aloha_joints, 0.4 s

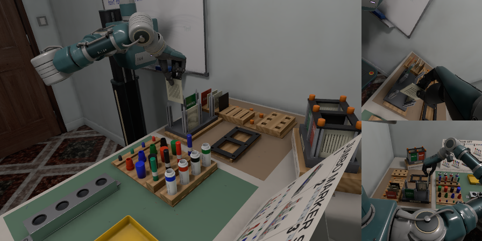R joints 84 61 -68 102 121 -80 -48, 474 -160 226, 1 6 -100, 0 100 6, 0, tips 14 40 124, 24 53 125, 7 55 125, -10 42 57, -22 41 52. Torso joints 652. Base. Camera 1071 -715 490, -64 62 -46, 72 69 -8
[1.475, 1.071, -1.192, 1.782, 2.107, -1.388, -0.844, 0.00, 0.014, 0.040, 0.124, 0.024, 0.053, 0.125, 0.007, 0.055, 0.125, -0.010, 0.042, 0.057, -0.022, 0.041, 0.052, 0.652, 0.000, 0.000, 0.000]

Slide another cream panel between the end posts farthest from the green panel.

[1.475, 1.078, -1.197, 1.800, 2.086, -1.371, -0.814, 0.00, 0.016, 0.049, 0.122, 0.022, 0.049, 0.124, 0.006, 0.051, 0.123, -0.010, 0.043, 0.057, -0.021, 0.040, 0.052, 0.652, 0.000, 0.000, 0.000]
